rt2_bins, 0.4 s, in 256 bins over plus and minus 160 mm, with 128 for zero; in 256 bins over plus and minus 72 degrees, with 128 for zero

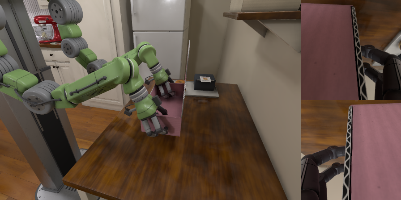R 618 -149 76, 51 -6 -86, 4 100 -4, 5, tips 18 -5 126, 18 16 127, -18 16 127, -18 -5 128. L 623 147 74, 51 5 -86, -2 100 5, 5, tips 19 6 127, 18 -15 127, -18 -16 127, -18 6 128. Base. Camera 670 -565 444, -20 85 -49, 98 21 -3

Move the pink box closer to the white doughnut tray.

0 127 128 128 128 128 128 255 128 128 128 128 128 128 128 128 128 128 128 128 127 128 128 128 128 128 255 128 128 128 128 128 128 128 128 128 128 128 128 129 128 128
